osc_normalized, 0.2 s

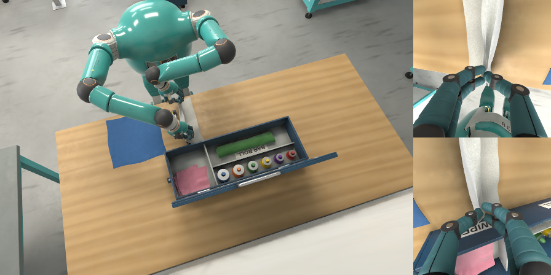R 567 14 69, 0 31 -95, 7 95 31, 0, tips 0 -6 146, 12 7 148, -12 7 147. L 367 24 70, 2 33 -95, -7 -94 -33, 0, tips 0 11 144, 12 -2 146, -12 -2 146. Base. Camera 1056 -19 1180, -38 10 -92, 29 96 -2

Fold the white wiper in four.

[-0.001, -0.086, -0.069, 0.096, -0.002, -0.001, 1.00, 0.000, 0.000, 0.000, 0.000, 0.000, 0.000, 0.000, 0.000, 0.000, 0.002, -0.091, -0.069, 0.084, 0.000, 0.001, 1.00, 0.000, 0.000, 0.000, 0.000, 0.000, 0.000, 0.000, 0.000, 0.000, 0.000, 0.000, 0.000]
